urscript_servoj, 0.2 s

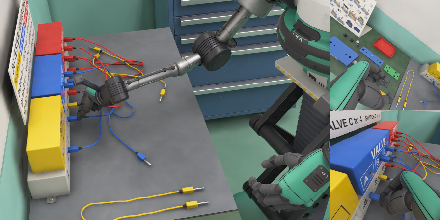R joints 35 12 -17 69 -29 -86 127, 617 -352 51, 53 -15 -83, -26 -97 0, 0, tips 15 39 124, 17 53 126, 7 44 69, -10 41 62, -21 40 55. L joints 53 112 -52 127 119 -35 63, 421 304 318, 14 -81 -57, -81 -42 40, 25, tips 15 -26 124, 21 -67 126, 4 -67 125, -12 -68 122, -27 -69 109. Torso joints 271. Base. Camera 804 769 939, -30 -72 -62, -91 41 -3
servoj([0.6119, 0.2120, -0.2991, 1.2038, -0.5040, -1.4991, 2.2237]) # right
rq_move(255) # right
set_thumb([0.015, 0.039, 0.124]) # right
set_index([0.017, 0.053, 0.126]) # right
set_middle([0.007, 0.044, 0.069]) # right
set_ring([-0.010, 0.041, 0.062]) # right
set_little([-0.021, 0.040, 0.055]) # right
servoj([0.9258, 1.9579, -0.9085, 2.2121, 2.0716, -0.6184, 1.1041]) # left
rq_move(188) # left
set_thumb([0.015, -0.026, 0.124]) # left
set_index([0.021, -0.067, 0.126]) # left
set_middle([0.004, -0.067, 0.125]) # left
set_ring([-0.012, -0.068, 0.122]) # left
set_little([-0.027, -0.069, 0.109]) # left
set_torso([0.271])
set_base([0.000, 0.000, 0.0000])

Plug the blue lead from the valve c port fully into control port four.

servoj([0.5840, 0.2200, -0.2953, 1.2658, -0.5034, -1.5281, 2.2100]) # right
rq_move(220) # right
set_thumb([0.015, 0.026, 0.124]) # right
set_index([0.015, 0.069, 0.126]) # right
set_middle([0.007, 0.044, 0.074]) # right
set_ring([-0.010, 0.041, 0.064]) # right
set_little([-0.021, 0.039, 0.058]) # right
servoj([0.9282, 1.9615, -0.9109, 2.2146, 2.0745, -0.6172, 1.1015]) # left
rq_move(187) # left
set_little([-0.027, -0.070, 0.109]) # left
set_base([0.000, 0.000, 0.0002])
